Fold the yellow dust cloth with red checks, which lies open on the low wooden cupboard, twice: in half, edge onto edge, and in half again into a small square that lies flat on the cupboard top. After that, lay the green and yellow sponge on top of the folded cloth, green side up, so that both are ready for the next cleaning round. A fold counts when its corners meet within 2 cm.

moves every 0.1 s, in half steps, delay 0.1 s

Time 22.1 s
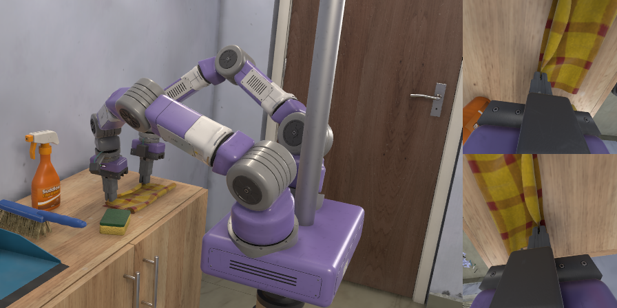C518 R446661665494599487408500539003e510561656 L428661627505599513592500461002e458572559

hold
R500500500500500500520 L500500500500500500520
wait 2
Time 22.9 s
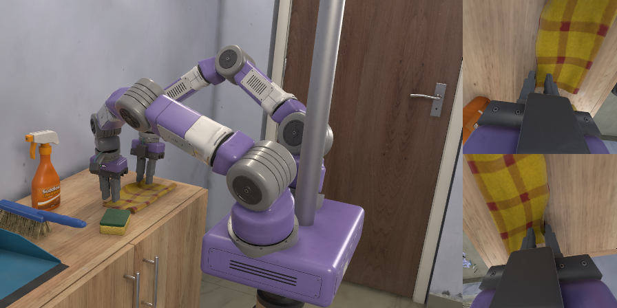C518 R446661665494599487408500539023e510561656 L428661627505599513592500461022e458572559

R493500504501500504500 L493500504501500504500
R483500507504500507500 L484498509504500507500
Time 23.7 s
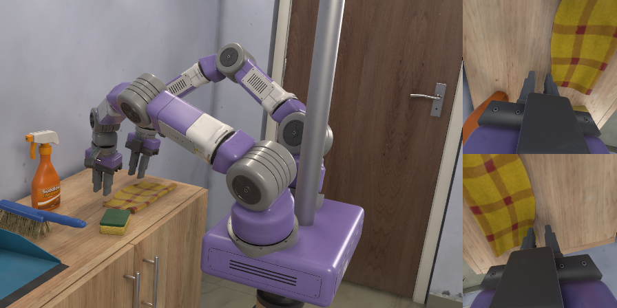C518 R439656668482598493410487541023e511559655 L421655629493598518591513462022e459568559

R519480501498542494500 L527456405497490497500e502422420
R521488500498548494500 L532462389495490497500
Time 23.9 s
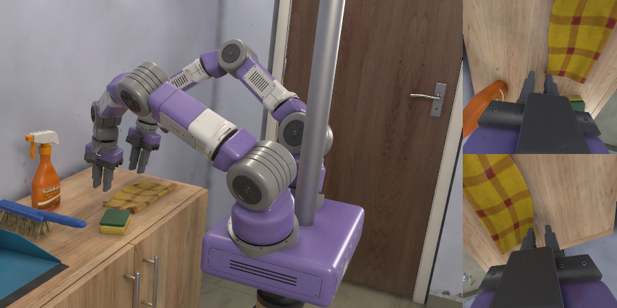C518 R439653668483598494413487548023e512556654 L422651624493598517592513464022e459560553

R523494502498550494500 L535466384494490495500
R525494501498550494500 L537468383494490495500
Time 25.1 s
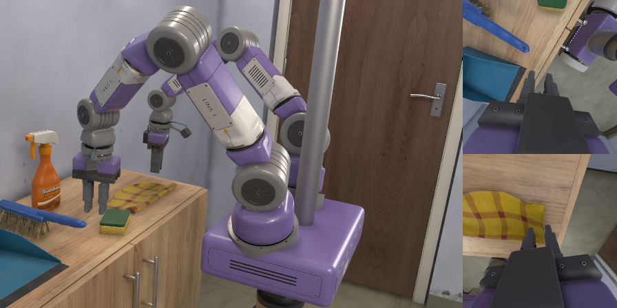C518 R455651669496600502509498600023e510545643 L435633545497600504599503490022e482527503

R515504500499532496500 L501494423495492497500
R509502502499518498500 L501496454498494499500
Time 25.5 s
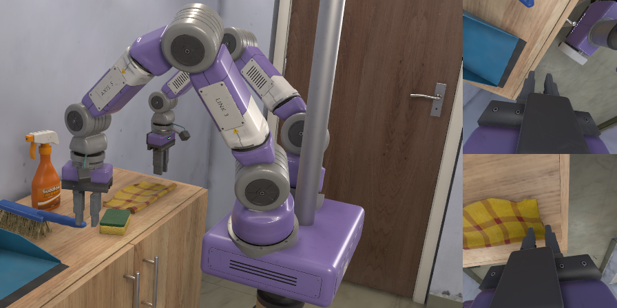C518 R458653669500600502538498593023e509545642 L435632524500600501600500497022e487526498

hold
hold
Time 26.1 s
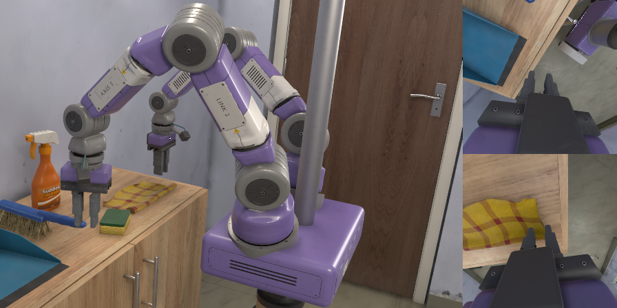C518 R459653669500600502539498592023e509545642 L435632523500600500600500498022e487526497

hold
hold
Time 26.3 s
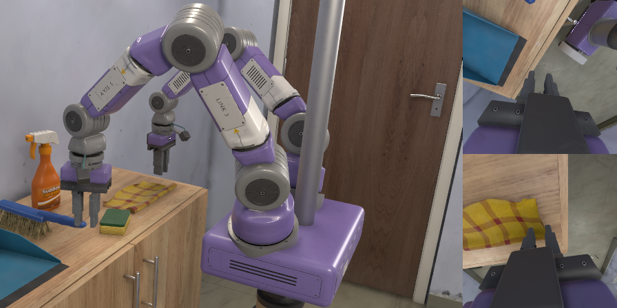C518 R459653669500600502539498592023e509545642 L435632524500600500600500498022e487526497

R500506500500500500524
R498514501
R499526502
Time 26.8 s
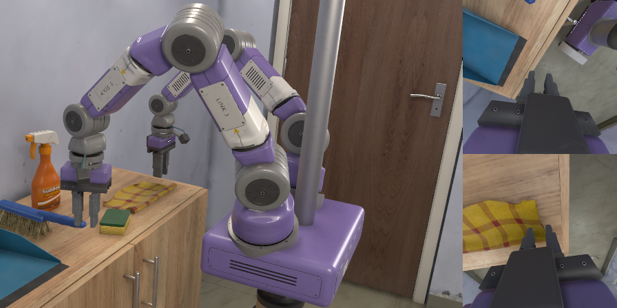C518 R458656669500600502539498592032e508547642 L435632524500600500600500498022e487526497

R497536505
R499526504
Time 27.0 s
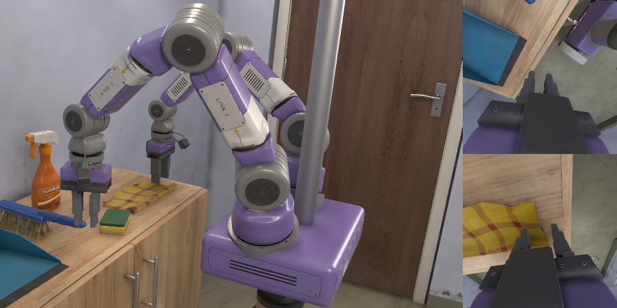C518 R458660669500600502539498592047e506550643 L435632524500600500600500498022e487526497

R499516502500502500500
R500508500
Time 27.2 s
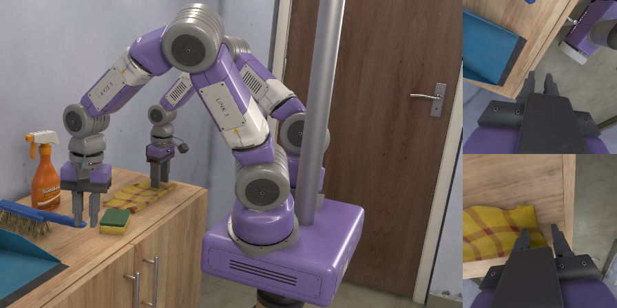C518 R458663670501600502539498592047e505552644 L435632524500600500600500498022e487526497

hold
hold
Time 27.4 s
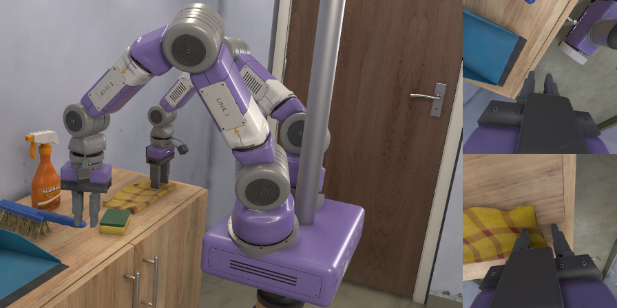C518 R458664670500600502539498592047e504552644 L435631524500600500600500498022e487526498

R509504510
R519504522500504500500
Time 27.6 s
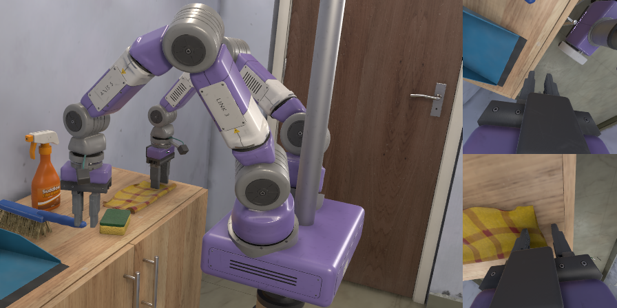C518 R458664670500600502539499592047e505552644 L435632524500600500600500498022e487526497

R536504538499510498500
R548504553501512498500
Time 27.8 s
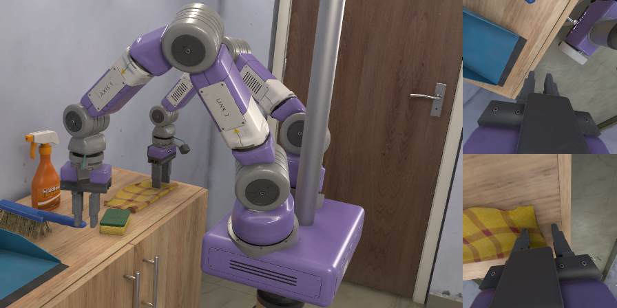C518 R460664672500600501540499591047e506552645 L435632524500600500600500498022e487526497

R554504557502512499500
R552504556500512500500
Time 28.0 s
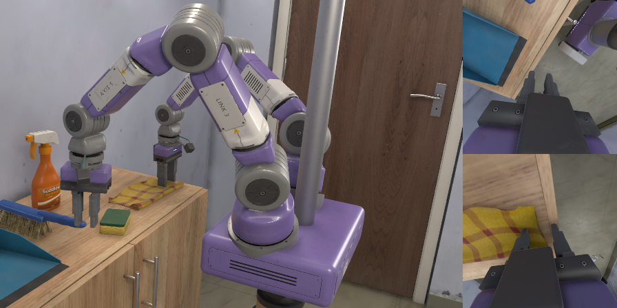C518 R464664677500600501545499590047e508552648 L435632524500600500600500498022e487526497

R542504546494510502500
R532506532487508506500
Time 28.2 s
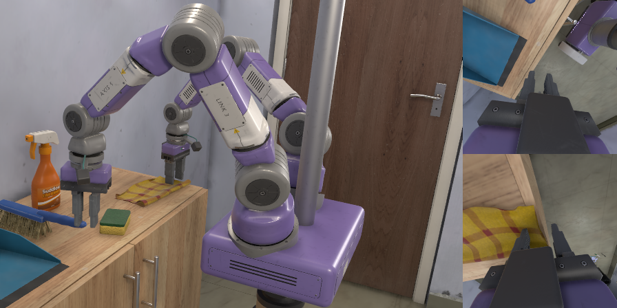C518 R470664683500600501549499587047e512552651 L435632524500600500600500498022e487526497

R520508517473504514500
R508510506459502524500
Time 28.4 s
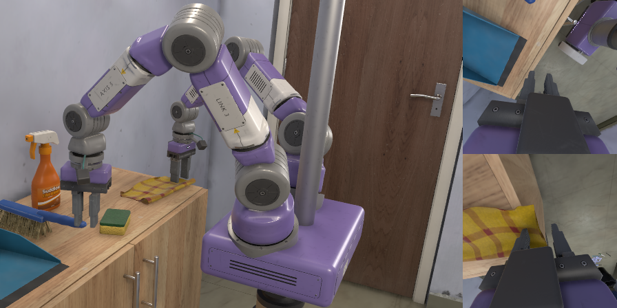C518 R473664687498600496551504586047e516553655 L435632524500600500600500498022e487526497

R502508499449502531500
R496506493443500533500
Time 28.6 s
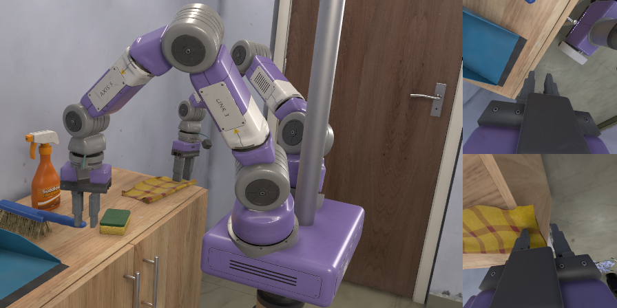C518 R474665687489598481551522583047e522557662 L435632524500600501600500498022e487526497

R492502488442500536500
R489498484442500537500
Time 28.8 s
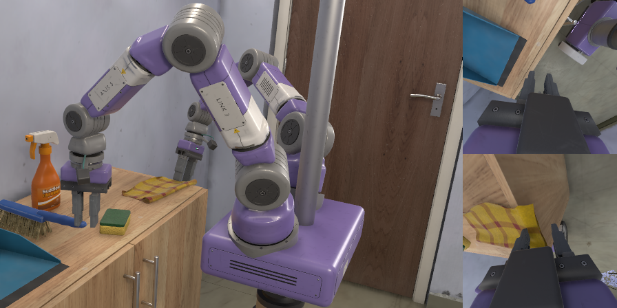C518 R474666686477589461547545576047e529565670 L435632524500600500600500498022e487526497

R489494484445500534500
R492492486451500531500
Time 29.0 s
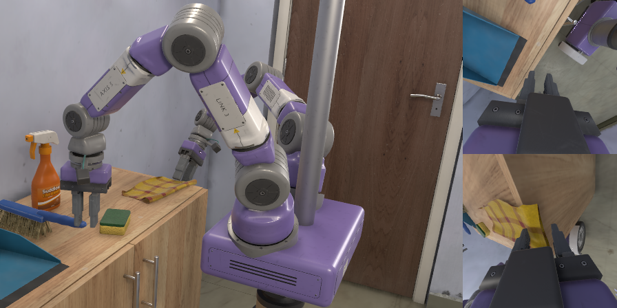C518 R473666685469579447541561567047e533576675 L435632524500600500600500498022e487526497

R492482488463500523500
R495474491477500515500
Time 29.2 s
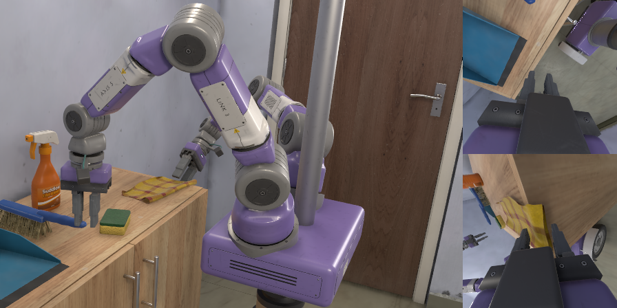C518 R472665684460562433532578553047e535587677 L435632524500600500600500498022e487526497

R496476495490502507500
R499484498496502501500
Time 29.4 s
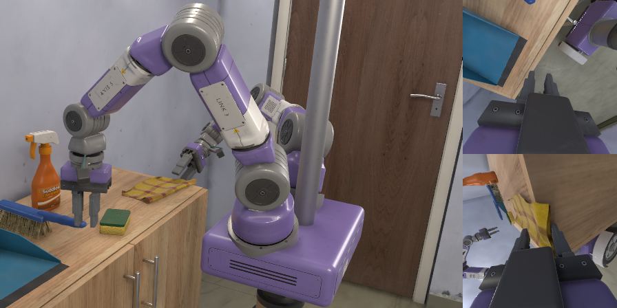C518 R471662682455549425525587542047e536591678 L435632524500600500600500498022e487526498

R500490500
hold
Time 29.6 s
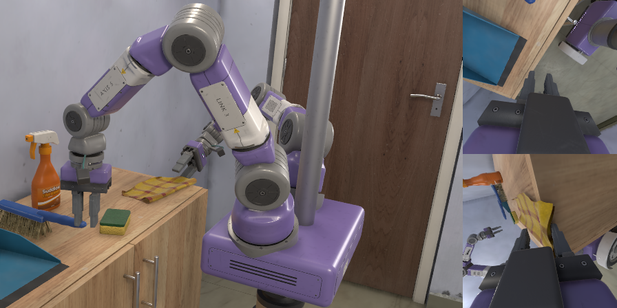C518 R471660682454547425524588540047e537590678 L435632524500600500600500498022e487526498

hold
hold
R500500500500500500460
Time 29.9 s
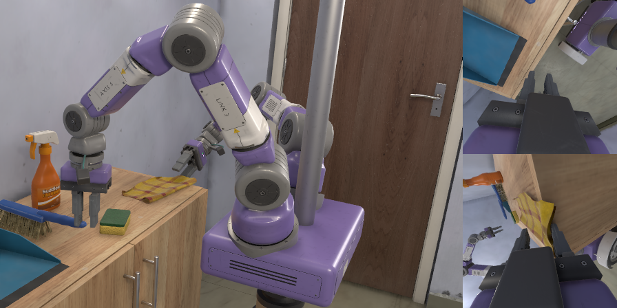C518 R471660682454547425525588540047e537590678 L435632524500600500600500498022e487526497

R500500500500500500460
R500500500500500500460
hold
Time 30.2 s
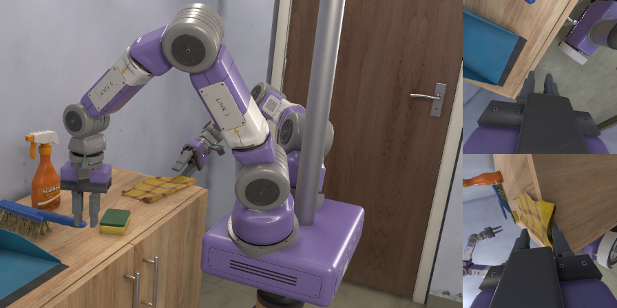C518 R471660682454547425525588540041e537590678 L435632524500600500600500498022e487526497

R500500500500500500466
hold
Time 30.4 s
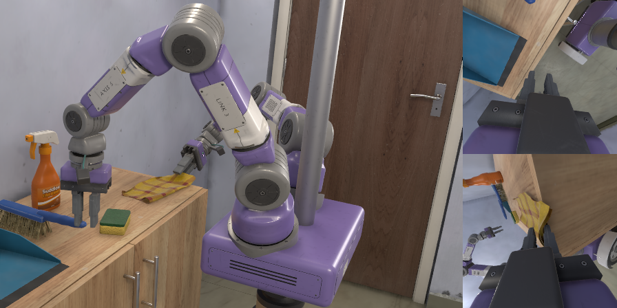C518 R471660682454547425525588540012e537590678 L435632524500600500600500498022e487526497

hold
hold
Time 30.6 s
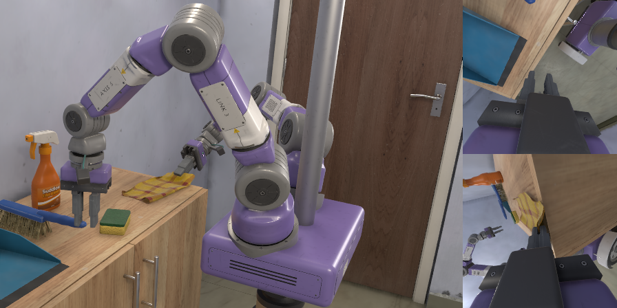C518 R471660682454547425525588540004e537590678 L435632524500600500600500498022e487526497

hold
hold
R499496498503500497500
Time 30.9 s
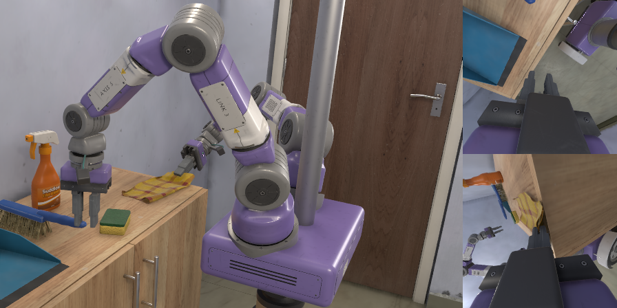C518 R471660682454547425525588540003e537590678 L435632524500600500600500498022e487526497

R496488493512498492500
R492474486527498484500
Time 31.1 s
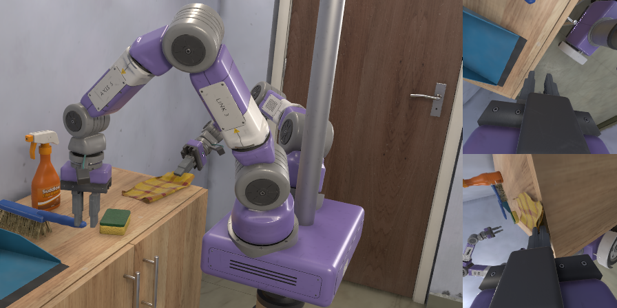C518 R471659682454548425525588541003e537589678 L435632524500600500600500498022e487526497

R487464477541500476500
R483460470551498469500
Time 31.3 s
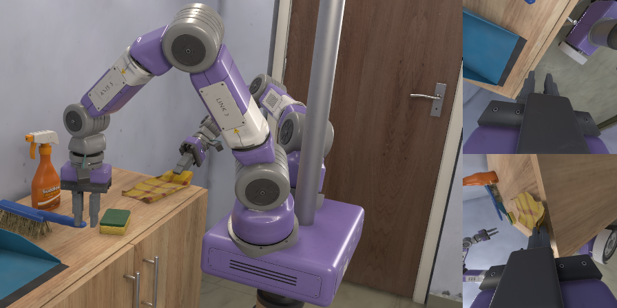C518 R470657680458557430530582549003e536580676 L435632524500600500600500498022e487526497

R482462466557498465500
R479466464558498464500
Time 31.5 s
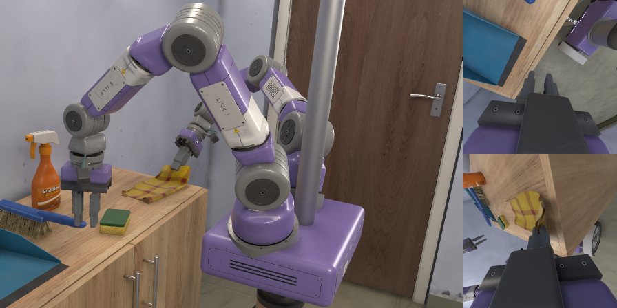C518 R468652677466574442538567563003e534565671 L435631524500600500600500498022e487526497

R479472462558498464500
R476478459559498466500
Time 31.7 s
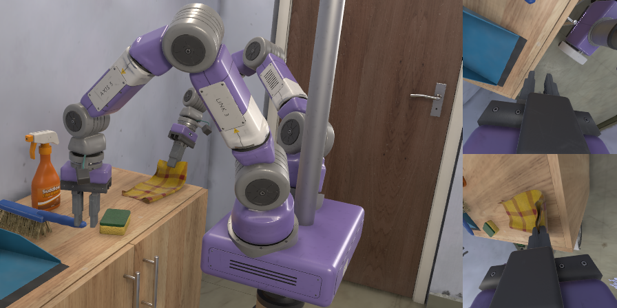C518 R466649673477589460545546576003e529552662 L435632524500600500600500498022e487526498

R474484453561498466500
R472490452560498464500
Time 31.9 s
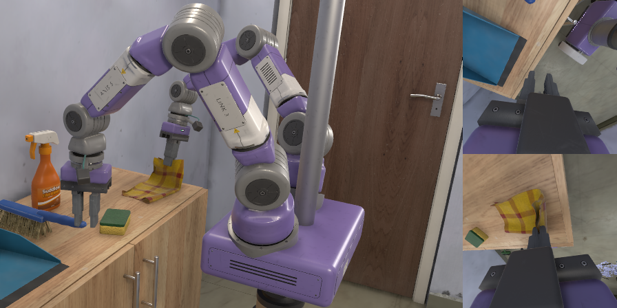C518 R463646669489598481549522584003e522543652 L435632524500600500600500498022e487526498

R469498451560500464500
R469508449559500466500
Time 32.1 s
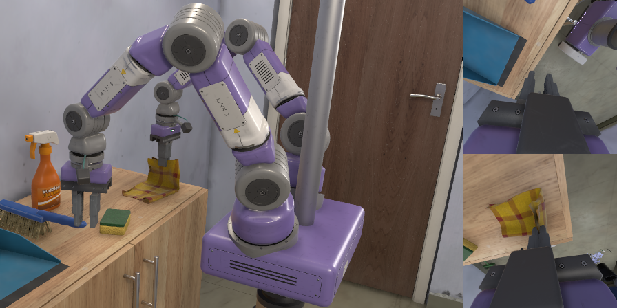C518 R460645663502600504550495587003e513539639 L435632524500600500600500498022e487526498

R470512448558498469500
R475512457549498474500
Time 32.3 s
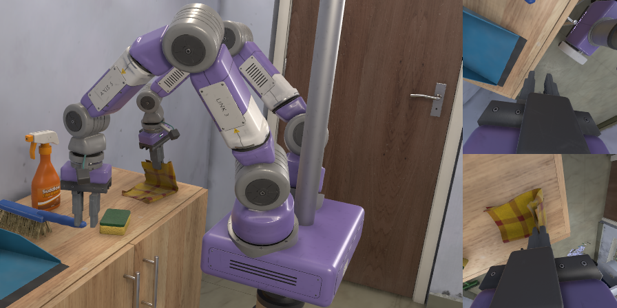C518 R457645658515595526547470583003e503541626 L435632524500600500600500498022e487526498

R483510470534500480500
R491508482518500489500
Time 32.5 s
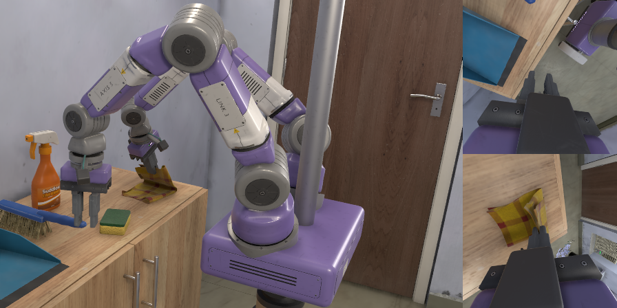C518 R454646653524587544542450575003e494546613 L435632524500600500600500498022e487526498

R496504493507500496500
hold
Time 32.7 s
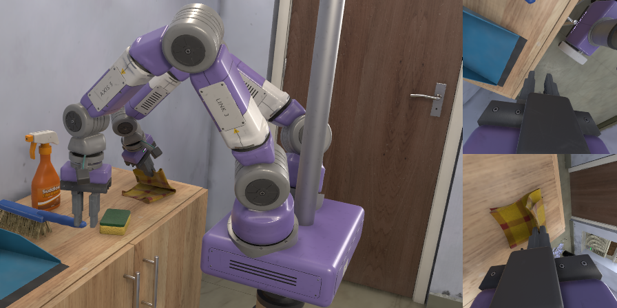C518 R453647651528582549540443572003e491550608 L435632524500600500600500498022e487526498

hold
hold
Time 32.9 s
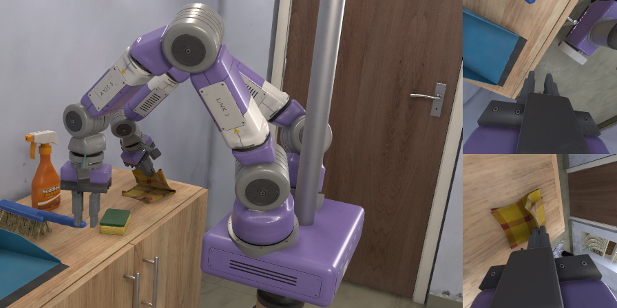C518 R452647650528581551540442571003e490550608 L435632524500600500600500498022e487526497

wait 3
R496506495505500496500
R492514486512500492500
